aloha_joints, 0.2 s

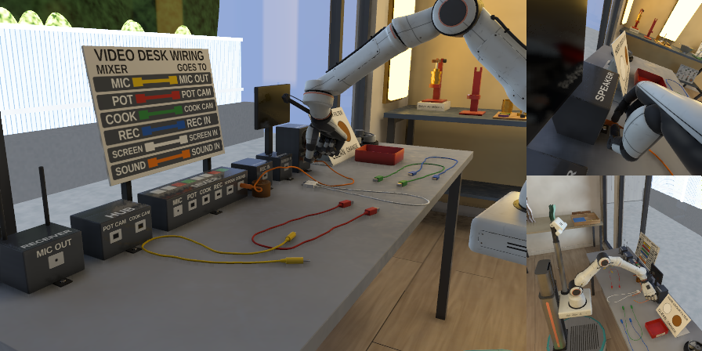R joints -7 39 86 -68 61 112, 777 -57 34, 29 1 -96, 10 -100 2, 0, tips 20 53 155, 27 77 157, 10 65 88, -15 62 79, -32 60 71. Torso joints 394. Base. Camera -112 1173 372, 65 -72 -25, -74 -67 0
[-0.115, 0.675, 1.500, -1.188, 1.070, 1.954, 0.00, 0.020, 0.053, 0.155, 0.027, 0.077, 0.157, 0.010, 0.065, 0.088, -0.015, 0.062, 0.079, -0.032, 0.060, 0.071, 0.394, 0.000, 0.000, 0.000]

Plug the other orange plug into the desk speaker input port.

[-0.119, 0.693, 1.467, -1.187, 1.091, 1.926, 0.00, 0.024, 0.066, 0.149, 0.029, 0.061, 0.147, 0.010, 0.064, 0.088, -0.014, 0.062, 0.078, -0.031, 0.060, 0.072, 0.394, 0.000, 0.000, 0.000]
